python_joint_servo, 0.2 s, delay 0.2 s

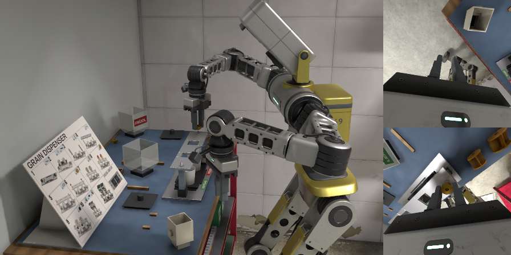R joints 106 64 -99 123 -81 90 -77, 363 -245 954, 0 0 -100, -71 -71 0, 27. L joints 120 84 -108 118 -82 98 -129, 343 369 976, 0 0 -100, 28 -96 0, 24. Torso joints 366. Base. Camera 484 1582 1628, -5 -94 -35, -100 6 -3
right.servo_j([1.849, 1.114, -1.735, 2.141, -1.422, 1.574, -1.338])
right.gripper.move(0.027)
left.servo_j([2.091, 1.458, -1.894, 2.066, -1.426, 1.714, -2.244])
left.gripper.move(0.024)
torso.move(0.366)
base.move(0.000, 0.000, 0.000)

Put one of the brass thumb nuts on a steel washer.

right.servo_j([1.837, 1.112, -1.743, 2.149, -1.446, 1.566, -1.329])
right.gripper.move(0.000)
